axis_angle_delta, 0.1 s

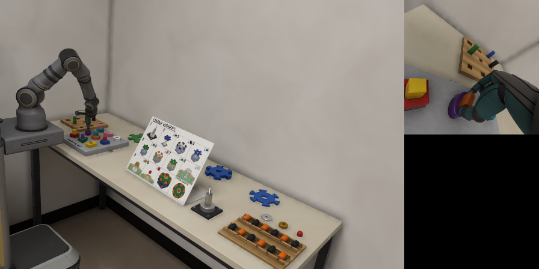R 412 61 864, 0 0 -100, 49 87 0, 15, tips 12 20 104, 13 58 105, 6 37 53. Base. Camera -680 -1651 1597, 74 58 -33, 65 -75 13

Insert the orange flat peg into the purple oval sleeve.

position: 0.0 0.0 0.4; gripper: 1.7; thumb: 0.0 -0.1 0.0; index: 0.0 0.1 0.0; middle: 0.0 0.0 0.0
base: 0.0 0.0 0.0
